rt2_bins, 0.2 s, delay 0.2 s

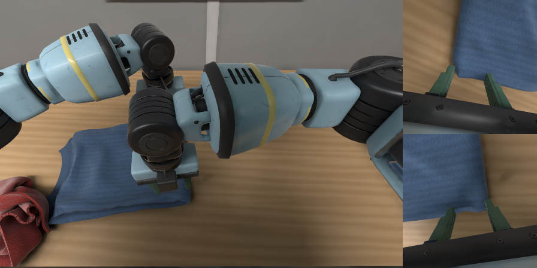R 372 64 859, -1 1 -100, 17 -98 -1, 55. L 575 97 860, 0 0 -100, -16 99 0, 55. Base. Head 0 52. Camera 204 0 1259, 62 0 -79, 0 -100 0

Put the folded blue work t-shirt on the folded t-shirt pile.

0 129 126 125 128 126 126 128 124 125 125 128 128 126 127 128 128 128 128 128
